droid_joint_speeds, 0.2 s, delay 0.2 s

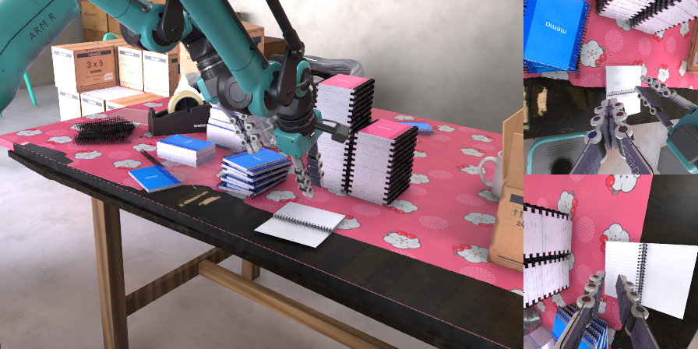R joints -7 59 132 -2 62 -82, 793 -97 934, 46 3 -89, -89 3 -46, 20. L joints -3 57 121 26 78 23, 758 26 994, 18 -44 -88, 33 -82 47, 0. Torso joints 252. Camera -60 -615 1344, 74 56 -37, 61 -79 4

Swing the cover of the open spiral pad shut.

[0.01, 0.08, 0.00, 0.05, -0.02, -0.17, 0.83, -0.01, 0.07, 0.01, 0.02, -0.02, 0.04, 1.00, 0.000]
